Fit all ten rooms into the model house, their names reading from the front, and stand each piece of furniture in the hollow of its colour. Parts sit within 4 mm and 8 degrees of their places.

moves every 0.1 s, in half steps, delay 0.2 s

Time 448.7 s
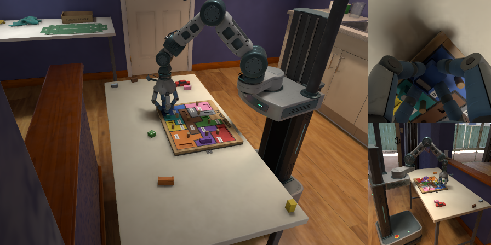C534 R487671541500600500596500529027t500478656i529500657m500524657r471500656e535554532

hold
hold
hold
Rt500506498i490500497m500489495r509500497
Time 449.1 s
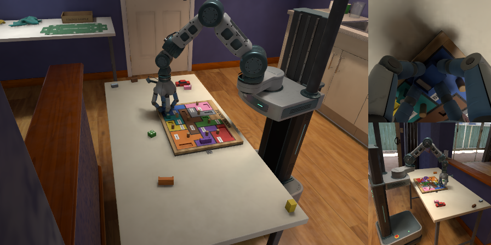C534 R486672541501600499596500528027t500478656i529500657m500524657r471500656e535555532

R500498500t500502499i497500499m500496498r503500499
R500496500t500499500i501500500m500501500r499500500
R500496500t500497500i503500500m500503500r497500500
R500496500t500495500i505500500m500505500r495500500
R500492500t500488500i509500500m500511500r491500500
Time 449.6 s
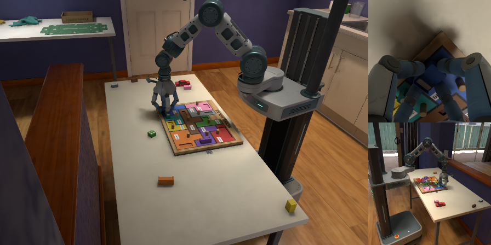C534 R486672541501600499596500528031t500476657i531500657m500526657r469500657e535554532

R500480500i506500500m500509500r494500500
R502466502i502500500m500507500
R505444513500494500500t500496500i501500500m500504500r500500501
R511428529500484500500
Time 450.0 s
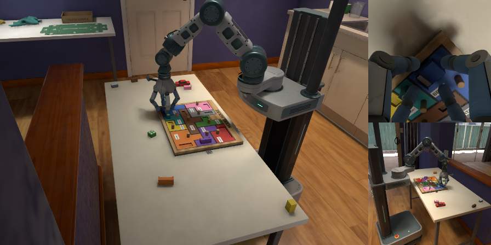C534 R487668541500600499596500528052t500464657i537500657m500535657r462500657e537552531

R519436550500464500500
R526458567500444500500
R529478575500434500500t500500501
R531488577500432500500
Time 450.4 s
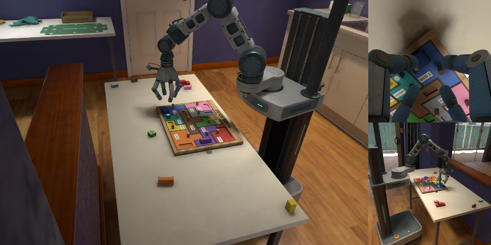C534 R490655551500600500586500551056t500462657i538500657m500538657r462500658e544545535

R531494575500432500500
R529498577500432498500
R531502577500432498500
R531500577500432500500e507500535
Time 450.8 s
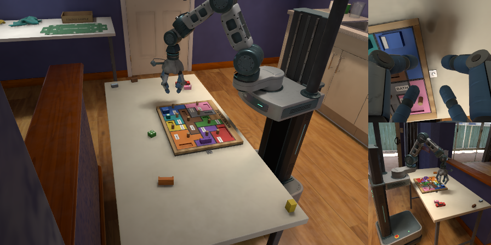C534 R496654565500600499556501583056t500462658i538500657m500538657r462500658e547543541

R531500577500432500500
R531500575502432500500
R529502577502432500500
R531500577500432500500
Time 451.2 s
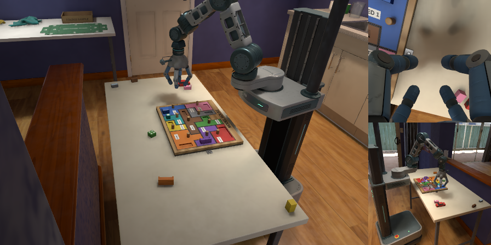C534 R502654581500600499510501600056t500462658i538500657m500538657r462500658e548543549

R531500577500432500500
R529502577500432500500
R529508575500432500500
R529516573502434500500
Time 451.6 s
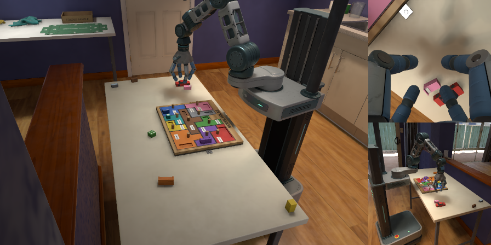C534 R509654600500600499455500589056t500462658i538500657m500538657r462500658e549543561

R528532569502442500500
R524544561500452500500
R514546540500470500500
R506538517
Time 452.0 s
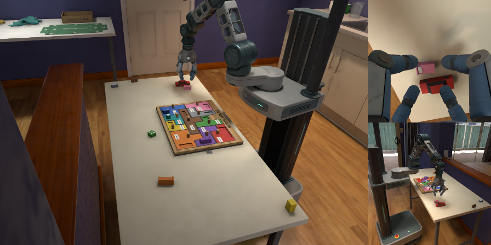C534 R515660615500600499422500563056t500462658i538500657m500538657r462500658e548546574

R502522502
hold
hold
hold
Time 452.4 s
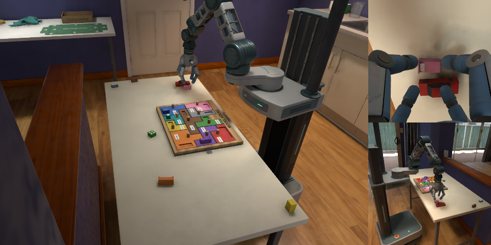C534 R516666617500600499419500559056t500462658i538500657m500538657r462500658e546548577

R500500498
hold
R500506500t500503499i498500499m500497499r504500499
R500514500500504500500t500506498i492500498m500492498r509500497
R500526502500506500500t500502499i498500500m500498500r503500499
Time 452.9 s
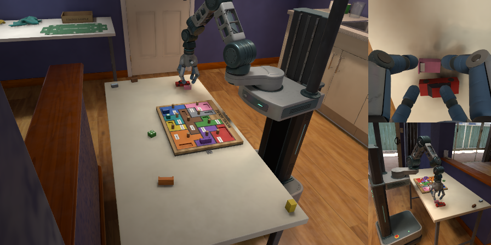C534 R516666617500600500419500559056t500462658i538500657m500538657r462500658e546548577

R500538502500506500500t500505499i493500499m500494499r507500498
R500540500t500498501i502500501m500502501r497500501
R500530500i502500501
R500518500t500502501i498500501m500498501r501500502
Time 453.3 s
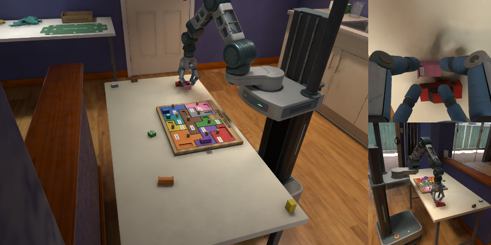C534 R516672617500600499421500562045t500468656i532500656m500532656r469500656e544552581

R500508500i497500501r503500501
R500504500t500505500i496500500m500496500
Rt500505500i495500500m500495500r505500500
R500500500t500505500i495500500r505500500
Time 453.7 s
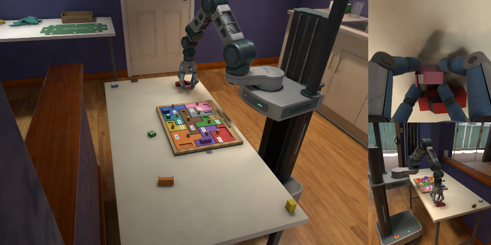C534 R516676617500600500421500562043t500469657i531500657m500531657r469500657e543553582

Rt500502500i495500500m500496500r505500500
Rt500502498i496500498m500496498r504500498
Rt500506497i491500496m500490496r510500496
Rt500510496i486500493m500485493r515500493
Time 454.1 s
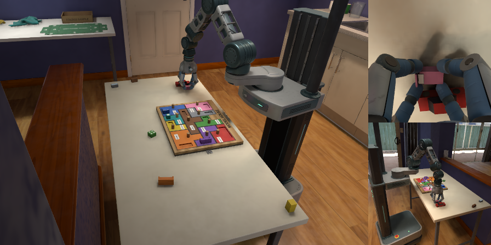C534 R516676617500600500421500562038t500472658i529500658m500529658r471500658e543553582

R500490500
R500474500
R503452494
R507428487i488500495
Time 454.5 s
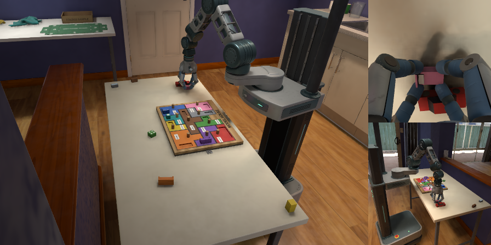C534 R516675617500600500421500562034t500473657i527500656m500527657r473500657e543553582

R513422465500510498500
R524438438500528498500
R532462419500546500500
R536480415500560500500
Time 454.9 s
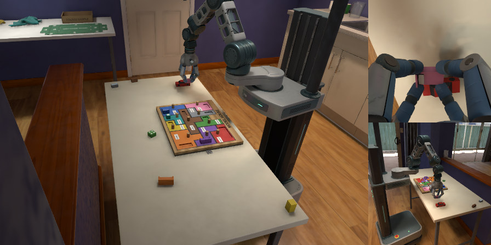C534 R518660612500600500425500566034t500474657i527500656m500527657r473500657e550543569

R536492415498568500500
R534498415498568500500
R534500415500568498500
R534500415500570498500
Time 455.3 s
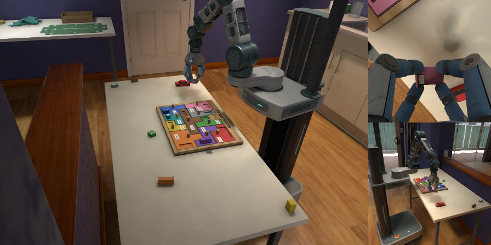C534 R525656594499600500461500592034t500474657i527500656m500527656r473500657e558538554

R534500415498570500500e536496433
R534502415498570500500e541500429
R536508415500566500500e538502435
R534518415500562500500e537502447
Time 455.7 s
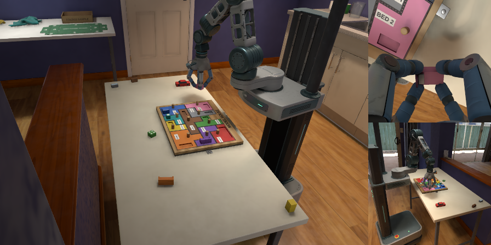C534 R532656578500600500504500600034t500474657i526500656m500527656r473500657e564536543

R529532430500548500500e523508466
R521550452e503522492
R510554475500506500500e487526511
R503544490e478520518
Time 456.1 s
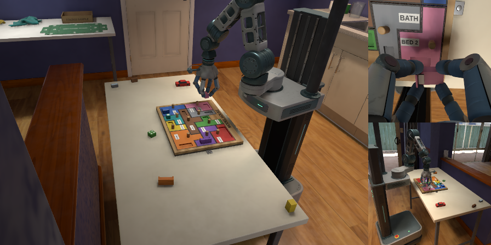C534 R540662560500600501548500588034t500474657i526500656m500527656r473500657e571538532

R500526500e485514515
R500510500
hold
hold
